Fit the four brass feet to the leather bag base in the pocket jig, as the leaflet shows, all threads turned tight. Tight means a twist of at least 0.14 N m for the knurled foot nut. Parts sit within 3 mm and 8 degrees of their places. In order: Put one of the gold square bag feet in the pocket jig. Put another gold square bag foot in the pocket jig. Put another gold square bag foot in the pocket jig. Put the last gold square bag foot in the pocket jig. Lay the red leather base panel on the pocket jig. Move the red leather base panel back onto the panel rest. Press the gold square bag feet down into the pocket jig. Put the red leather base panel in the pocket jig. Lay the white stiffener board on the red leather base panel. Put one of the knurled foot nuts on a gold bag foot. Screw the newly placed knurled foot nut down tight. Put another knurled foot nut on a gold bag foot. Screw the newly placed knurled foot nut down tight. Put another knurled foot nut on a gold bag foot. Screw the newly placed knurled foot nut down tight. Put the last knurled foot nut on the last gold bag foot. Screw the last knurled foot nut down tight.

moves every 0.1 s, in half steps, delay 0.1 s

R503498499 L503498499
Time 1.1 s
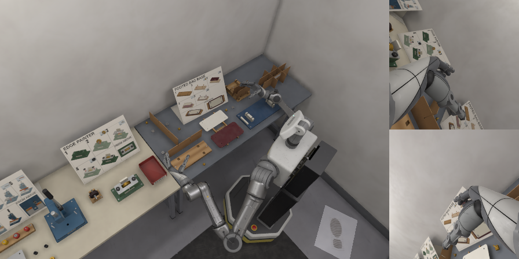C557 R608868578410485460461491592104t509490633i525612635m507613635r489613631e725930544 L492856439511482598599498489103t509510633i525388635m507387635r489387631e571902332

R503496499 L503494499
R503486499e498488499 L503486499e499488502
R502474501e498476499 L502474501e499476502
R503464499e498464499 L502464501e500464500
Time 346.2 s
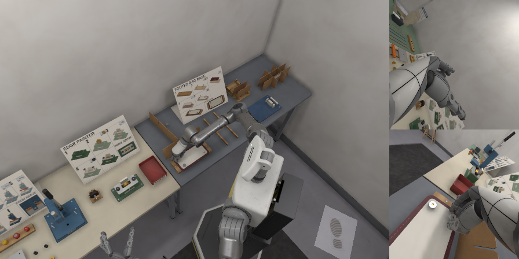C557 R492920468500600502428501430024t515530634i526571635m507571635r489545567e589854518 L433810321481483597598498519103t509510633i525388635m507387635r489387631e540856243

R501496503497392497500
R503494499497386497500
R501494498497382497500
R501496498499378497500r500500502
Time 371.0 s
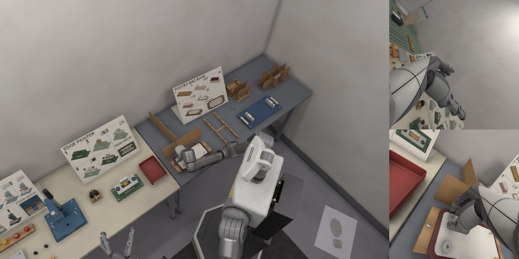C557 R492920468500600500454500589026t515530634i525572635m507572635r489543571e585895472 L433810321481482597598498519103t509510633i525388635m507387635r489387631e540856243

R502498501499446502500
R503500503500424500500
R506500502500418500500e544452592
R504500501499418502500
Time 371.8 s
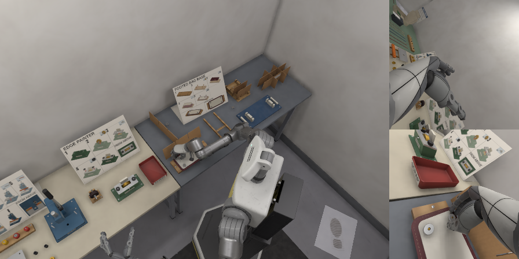C557 R492920468500600501402500521025t515530634i525571635m507571635r489543571e597879498 L433810321481482597598498519103t509510633i525388635m507387635r489387631e540855243

hold
R502498501
Rt501504500i500498500m500497500
Rt501505500i500496500m500495500
Rt501505500m500495500
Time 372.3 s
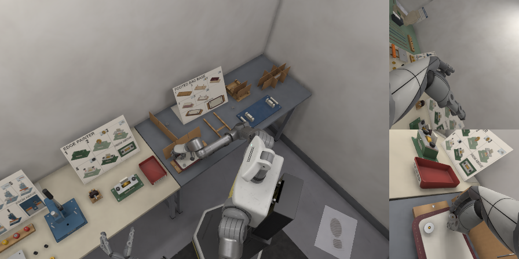C557 R492920468500600500402500521023t515531634i525570635m507570635r489543571e598878499 L433810321481482597598498519103t509510633i525388635m507387635r489387631e540855242

Rt500501500i500496500m500495500
Ri500496500m500495500
Ri500496500m500500499
Ri500498500m500501499
Rt501512497i499497499m500494498r500500499
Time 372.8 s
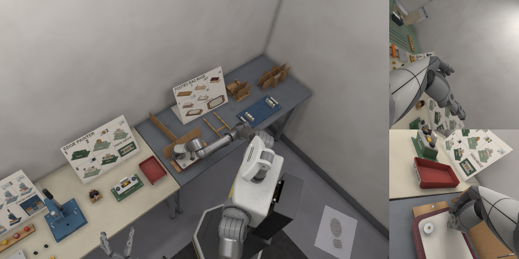C557 R492920468500600500402500521016t516533635i526565636m507566635r489543571e598878499 L432810321481482597598498519103t509510633i525388635m507387635r489387631e540855243

Rt502521493i499493497m499489496r500500497
Rt502522493i499492497m499488496
R502498501500514500500t502521493i499492497r500500497
R502498501500544500500t502520493r500500497
R502498501500570500500t502523492i498491497m500489495r500500497e476554428
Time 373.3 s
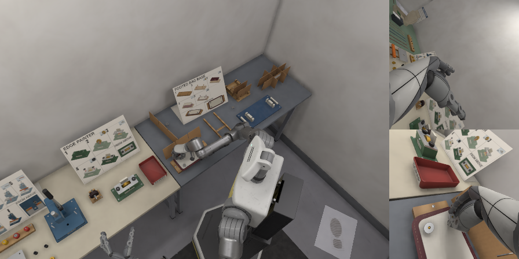C557 R492920468500600500403500524012t516536634i526564635m506564635r489543568e597879498 L433810321481483597598498519103t509510633i525388635m507387635r489387631e540855243

R500498500500580500500t502526490i497489496m499487494r500500497
R500498500500580500500t503528488i497488495m499486493r500501497
R502498501503580499500t503528489m499485493r500501497
R505500504503566499500t502521493i499494498m500487494r500501497e455528429
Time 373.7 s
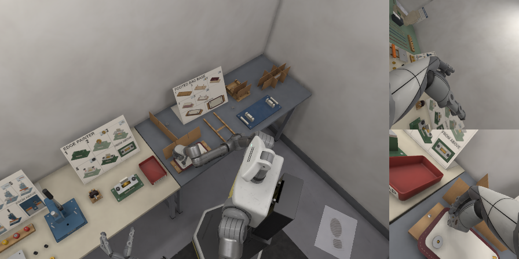C557 R491920468499600499429500570011t516536634i525562634m506566636r489544564e591891481 L432810321481482597598498519103t509510633i525388635m507387635r489387631e540856243

R505500504503536499500t502521492m499485493r500501498
Rt502524491i498493498m499483492
Rt502526490i497491497m499483492r500502499
Rt502526489
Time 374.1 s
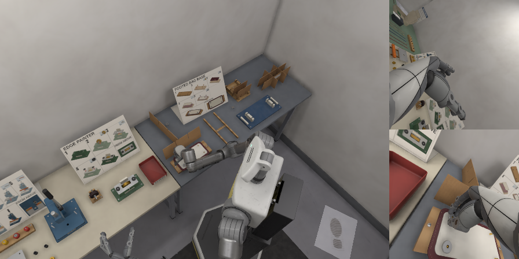C557 R492920468499600500453500588011t516537634i526562634m506565636r489545561e585894472 L432810321481482597598498519103t509510633i525388635m507387635r489387631e540856243

R502500501500500500500t502526489i498491496
Rt502526489
Rt501517493m501488494
Rt501518492
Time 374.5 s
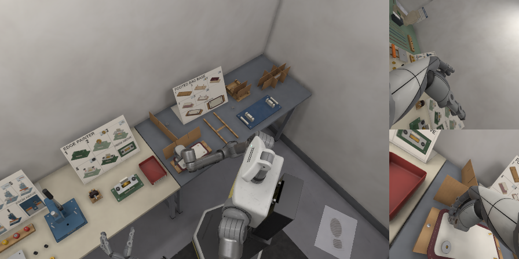C557 R492919468499600500453500588002t518544632i525560634m505563635r489547560e585894472 L433810321481482597598498519103t509510633i525388635m507387635r489387631e540856243

Rt501518492
Rt500508497i499499499m500494496r500498503
Rt498494501i500507501m501503499r500497507
R502504501t497486503i501511502m501508500r500498506
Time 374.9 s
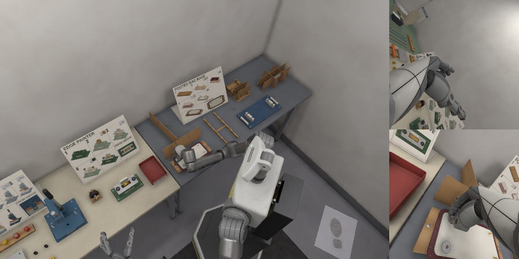C557 R492919468499600500454500589002t518544632i526560633m506564635r489547560e584894472 L433810321481482597598498519103t509510633i525388635m507387635r489387631e540856243

Rt497484503i501512502m501508501r500499506
Rt497482503i500507501r500500505
Rt497481503i499502500
Rt497481503r500500502
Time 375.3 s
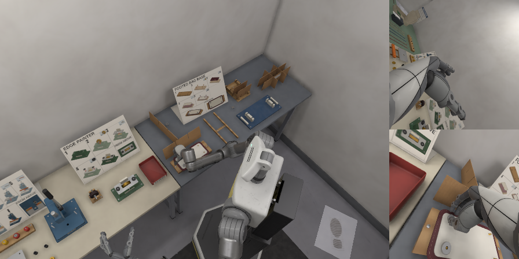C557 R491919469499600500454500589016t517540632i526572635m507572635r489544569e584894472 L432810321481482597598498519103t509510633i525388635m507387635r489387631e540856243

Rt499494501i500499500
Rt501504500
Rt501507500m500499500
hold
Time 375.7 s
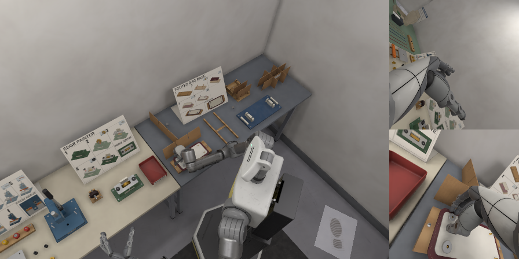C557 R492920468500600500453500588032t514524635i526572635m507572636r489544571e585894472 L433810321481482597598498519103t509510633i525388635m507387635r489387631e540856243

hold
R503480503t500499500i500502500m500502500
R505460510501498503500
R504440525505492510500
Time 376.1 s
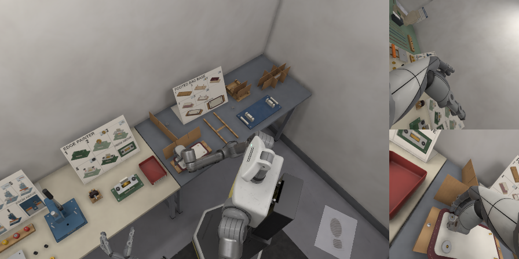C557 R492920468500600500453500588026t515529635i526572635m507571636r489544571e584894472 L433810321481482597598498519103t509510633i525388635m507387635r489387631e540856243

R507428541508486520500
R507424560512484527500e541474565
R505428572517482531500
R499438582521482531500
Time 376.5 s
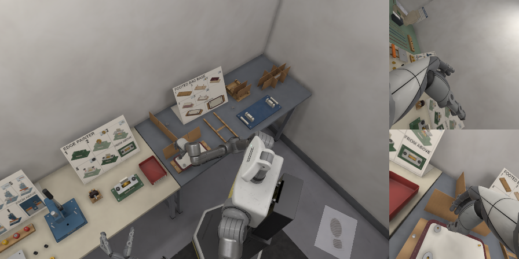C557 R492904476487599506446488584030t515528635i526573635m507574636r489544571e589891481 L432810321481482597598498519103t509510633i525388635m507387635r489387631e540856243

R494450589524482528500
R488470593523482519500e553452565
R482488600521482512500e543448564
R475508601518482504500e529450557
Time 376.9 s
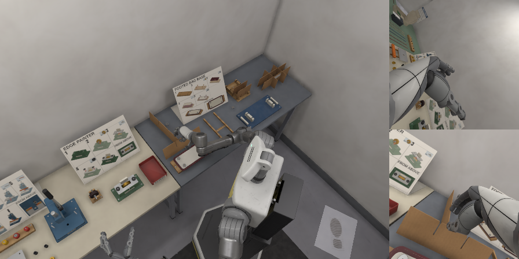C557 R490894495469593519440465572030t515528635i526574635m507574636r489544571e602882495 L433810321481482597598498519103t509510633i525388635m507387635r489387631e540856243

R471524600513482498500e515454548
R466538596506482489500e495452545
R461546592498482480500e474450544
R457550587490484473500e452444545
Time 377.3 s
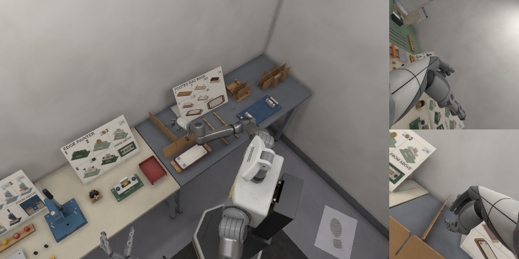C557 R484898516468592523430461560030t515528635i526574635m507574636r489544571e605872506 L433809321481483597598498519103t509510633i525388635m507387635r489387631e540856243

R454552583483484469500
R452552576482484468500
R453548566483482471500
R457542551485484478500
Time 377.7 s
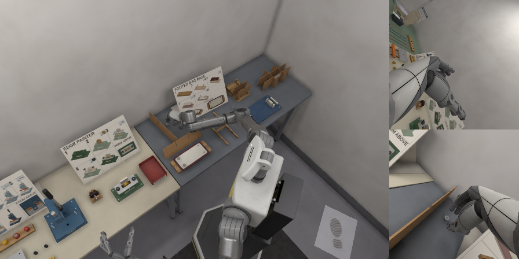C557 R476910533487599510417484553030t515528635i526574635m507574636r489544571e592860515 L433810321481483597598498519103t509510633i525388635m507387635r489387631e540856243

R466536537488486485500
R478532522493490491500
R490526511
R499516504
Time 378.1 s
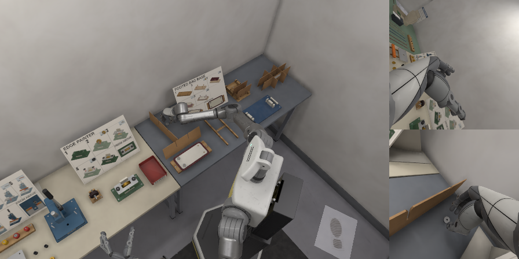C557 R469919542499600500410499545030t515528635i526574635m507574636r489544571e578853516 L432810321481483597598498519103t509510633i525388635m507387635r489387631e540856243

R502506501500500500500
hold
hold
hold
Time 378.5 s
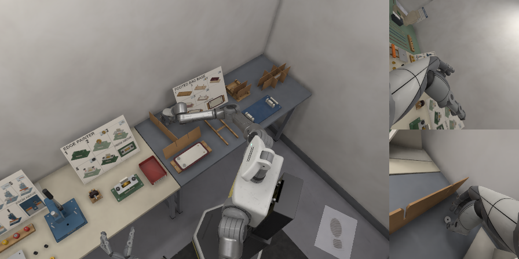C557 R468921542500600500410500544030t515528635i526574635m507574636r489544571e577854515 L433810321481483597598498519103t509510633i525388635m507387635r489387631e540855242

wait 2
R503516499
R503532499
R503534499
R502522501
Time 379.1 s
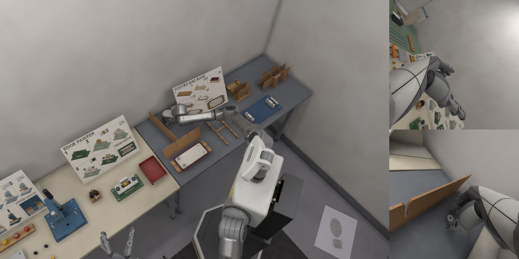C557 R468925542500600500410500544030t515528635i526574635m507574636r489544571e576856514 L433810321481483597598498519103t509510633i525388635m507387635r489387631e540855242

R503510499
hold
R502500501
hold
Rt501503500i500499500m500498500
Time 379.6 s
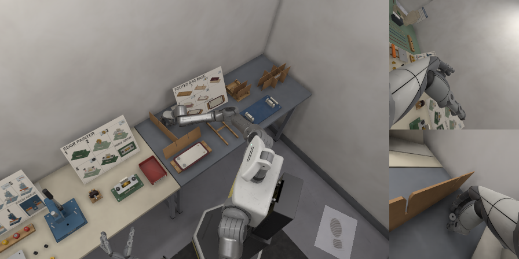C557 R468927542500600500410500544030t515528634i526574635m507574636r489544571e576857513 L433810321481482597598498519103t509510633i525388635m507387635r489387631e540855242

Rt501506500i500495500m500494500
hold
Rt501506500i500495500m500494500
Rt501506500i500495500m500494500
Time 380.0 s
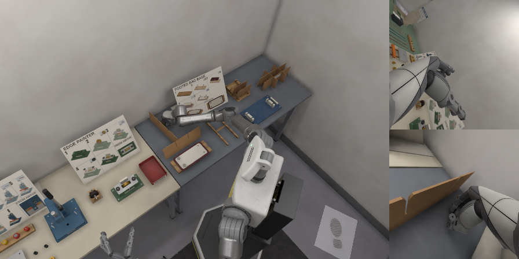C557 R468927542500600500410500544021t515532635i526569635m507568636r489544571e576857513 L433810321481482597598498519103t509510633i525388635m507387635r489387631e540855242

Rt501506500i500495500m500494500
Rt500501499i500495500m500499499
Rt500501499i500495500
Rt501506499i500499500m500497499
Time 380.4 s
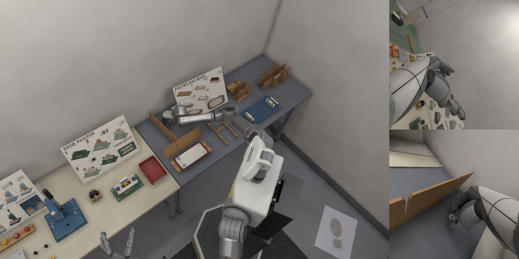C557 R468927542500600500410500544016t516533635i526564636m507566636r489544571e576857513 L433810321481482597598498519103t509510633i525388635m507387635r489387631e540855242

Rt501511498i499499499m500494499r500500499
Rt502515496i499497498m499492498r500500497
Rt502516496i499495498m499492497
Rt501514496i499494498r500500497
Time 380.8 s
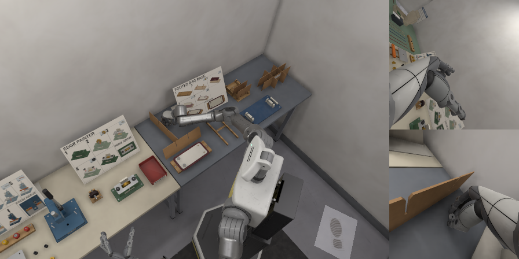C557 R468927542500600500410500544013t516535635i526564635m507565636r489544569e576857513 L433810321481482597598498519103t509510633i525388635m507387635r489387631e540855242

Rt501513496r500500497
Rt501513496r500500497
Rt501513496r500500497
Rt501513496i498493498r500501497
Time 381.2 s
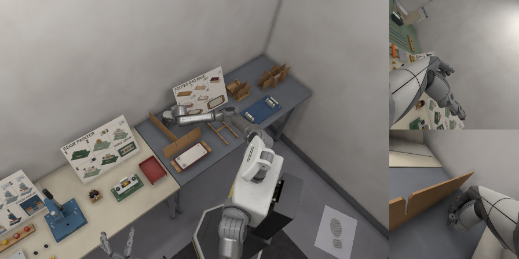C557 R468927542500600500410500544013t516536635i526564635m506564636r489544566e576857513 L433810321481482597598498519103t509510633i525388635m507387635r489387631e540855242

R503496499t501513496r500501497
R507480498499498502500t501513496r500501497
R514460496503494503500t501513497
R538448484509484510500t501513497r500501498
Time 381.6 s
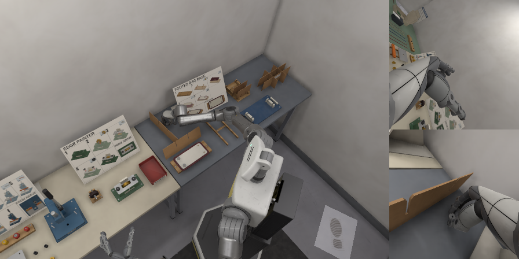C557 R469925542499600500410499543013t516536635i526564636m506564636r489545562e577857514 L432810321481483597598498519103t509510633i525388635m507387635r489387631e540856242

R564444469517472519500t501513496e601482533
R580444454524462523500t501513496r499502499
R584446443529454525500t500513496
R580448435531448521500t500513496
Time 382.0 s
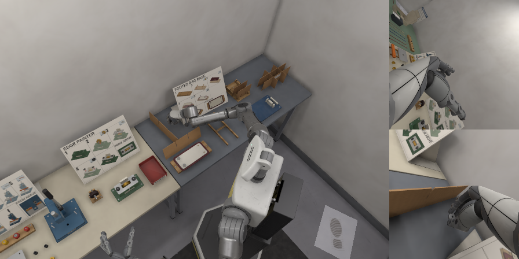C557 R481913534485598514404482521013t516535635i525564636m506564636r489547560e596853519 L433809321481482597598498519103t509510633i525388635m507387635r489387631e540855242

R576446434530448517500t500513496
R573444437525450509500t500513496
R575446437518452498500t500513496
R575454437510454484500t500513496
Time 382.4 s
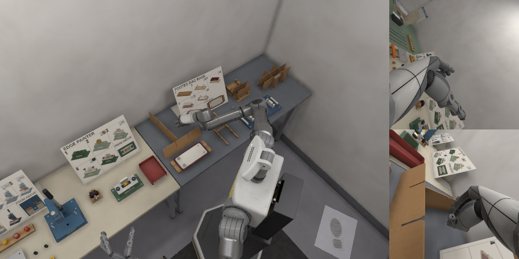C557 R495901521469591526406473481013t516535635i525564636m506564636r488547560e618845521 L433809321481482597598498519103t509510633i525388635m507387635r489387631e540855242

R575468437500456475500t500513496
R574494441493458466500t500513496
R572518447487458464500t500513496e457372521
R568536452483458464500t499513496e445404512 Le498498499
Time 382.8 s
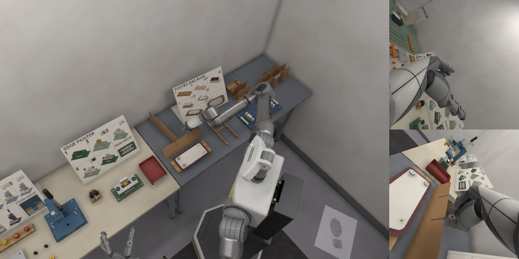C557 R511897507479596518413490452013t516535635i525564636m506564636r488547560e621817528 L433809321481482597598498519103t509510633i525388635m507387635r489387631e540856243

R563546454482460466500t499513496e438438508 Le498498499
R554548460486464474500t499513496
R542544466488470481500t499513496
R527538478492480487500t499513496
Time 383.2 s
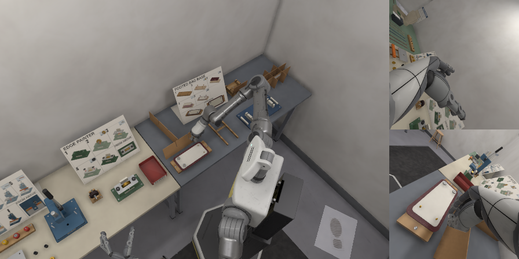C557 R523907497495600504428499430013t516535635i525564636m506564636r488547560e611804531 L432810321481483597598498519103t509510633i525388635m507387635r489387631e540856243

R513532488494488492500t499513496
R506520494t499513496
Rt499513496
Rt499513496
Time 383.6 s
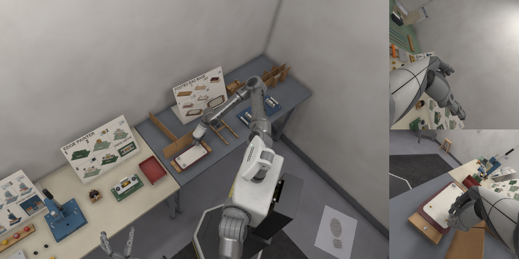C557 R525913495500600500434500425013t516535635i525564636m506564636r488547560e606807531 L433810321481483597598498519103t509510633i525388635m507387635r489387631e540855242

Rt499513496
Rt498513496
Rt498513496
Rt498513496
Rt498513496
Rt498513496
Rt498513496
Rt498513496
R502500501t498513496
R502508501t498513496
R501516498t497513496
R501520498t497513496
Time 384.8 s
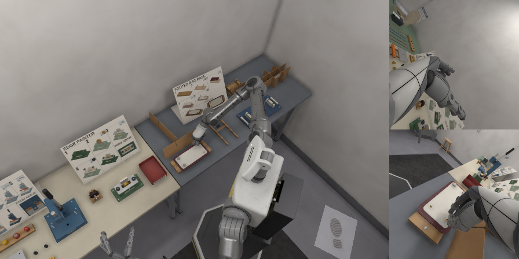C557 R525914495500600500434500425013t516535635i525564636m506564636r488547560e606808531 L433810321481483597598498519103t509510633i525388635m507387635r489387631e540855242

R500518500t497513496
R502516501t497512496
R503512499t497512496
R503510499t497513496
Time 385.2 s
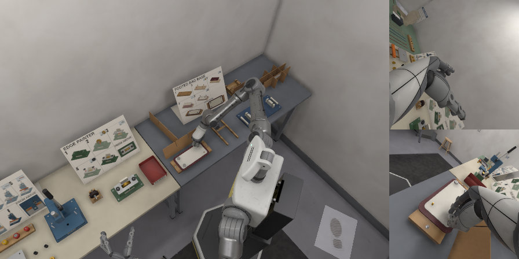C557 R525918495500600500434500425013t516535635i525564636m506564636r488547560e604811531 L433810321481483597598498519103t509510633i525388635m507387635r489387631e540855242

R500506500t497513496m500494497
R500502500t497513496
R503500499t497513496
R503500499t497513497
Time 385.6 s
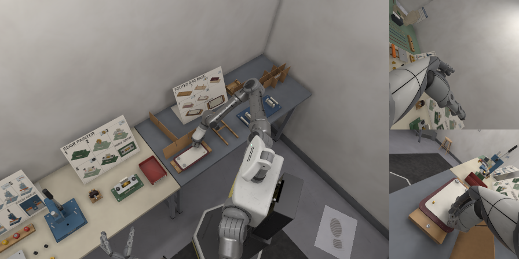C557 R525920495500600500434500425013t516535635i525564635m506564636r488547560e604812531 L433810321481483597598498519103t509510633i525388635m507387635r489387631e540855242

Rt497513497
Rt497513496
R502500501502516501500t497513496
R502502501502538501500t497513496e539522497
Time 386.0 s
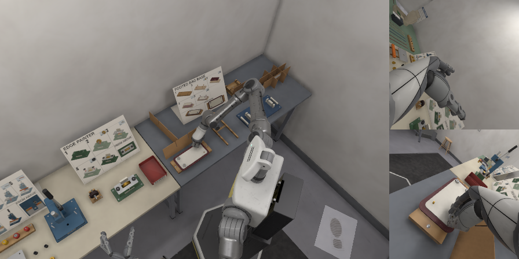C557 R525920495500600500434500425013t516535635i525564635m506564635r488547560e604812531 L433810321481483597598498519103t509510633i525388635m507387635r489387631e540855242

R503502499499550502500t497513496m500494498
R505502498499554502500t497513496
R503502497499562502500t497513496
R503502499499572502500t497513496
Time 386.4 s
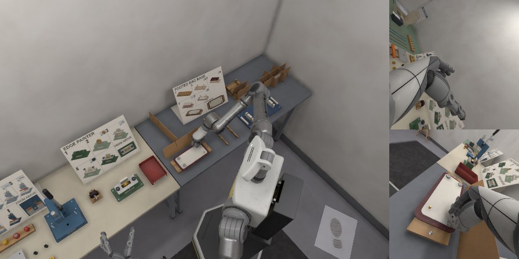C557 R525920495501600500414501450013t516535635i525564635m506564636r488547560e615820529 L433809321481482597598498519103t509510633i525388635m507387635r489387631e540855242

R502502501501582503500t497514496
R503502499501594503500t497514496
R502502501501604503500t497514496
R502500501502608501500t497514496
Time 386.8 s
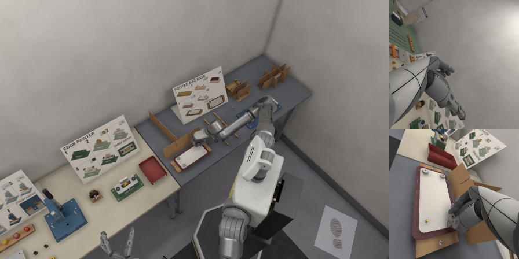C557 R525920494501600499400501506013t516535635i525563635m506564636r488547560e630842519 L433809321481483597598498519103t509510633i525388635m507387635r489387631e540855242

R502500501502610501500t497514496
R501502498504608501500t497514496e451634409
R501502498503608499500t497514496
R500500500503608499500t497514496m500495498
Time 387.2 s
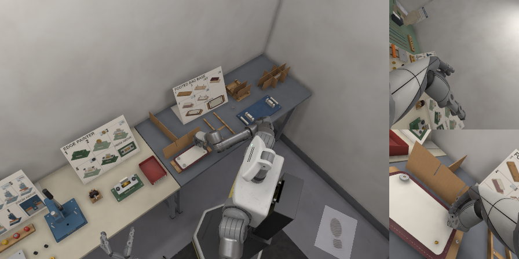C557 R525920495499600499433500575013t516535635i525563635m506564636r488547560e628871501 L433810321481483597598498519103t509510633i525388635m507387635r489387631e540855243

R503500499501598496500t497514496e409586409
R503500499501560496500t497514496
Rt497514496
R502500501503504499500t497513496i499493497m500494498
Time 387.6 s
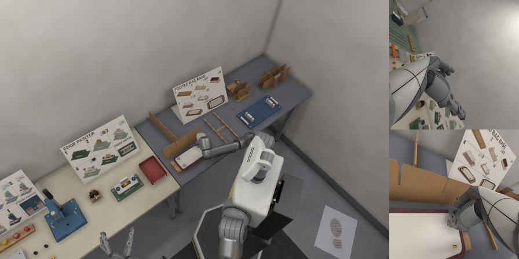C557 R525920495499600499491501600013t516535635i525564635m507564636r488547560e613888485 L432810321481483597598498519103t509510633i525388635m507387635r489387631e540855243

Rt497513496
Rt497512497i499494498m500495498
Rt498510497i499496498
Rt498510498i499496499
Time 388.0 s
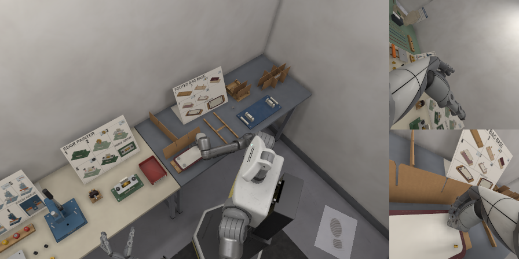C557 R525920495499600500493500600013t516535635i526563635m507564636r488547560e612889485 L433809321481482597598498519103t509510633i525388635m507387635r489387631e540855243

R502500501500502500500t499505499i499498499m500498499
R502500501500506500500t500501500i500499500m500500501
R502500501500478500500t500500499i500501500m500501500
R501500503500430500500t500499500e562446566
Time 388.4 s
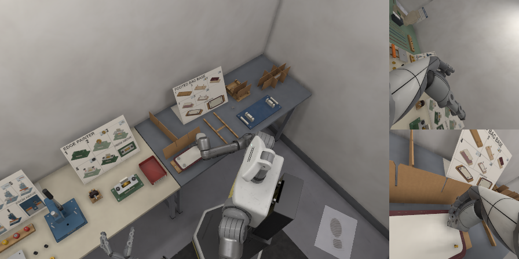C557 R525920495500600500495500600014t516534635i526564635m507565636r488547560e611889484 L433810321481482597598498519103t509510633i525388635m507387635r489387631e540855243

R504500501500398500500i500501500m500501500
R504498501497390501500t500499500i500502500m500501500e583388601
R504498501497388501500t499496499i500505500m500506499r500499501
R504498499497388501500i500506500r500498505
